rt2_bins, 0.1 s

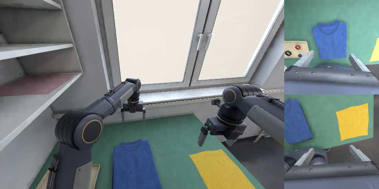R 324 -306 392, 0 0 -100, 0 -100 0, 110. L 519 45 335, -14 1 -99, -4 -100 -1, 110. Base. Camera 63 -2 770, 87 -1 -49, -1 -100 0

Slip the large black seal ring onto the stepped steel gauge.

0 128 128 128 128 128 128 0 126 144 109 125 139 129 0 128 128 128
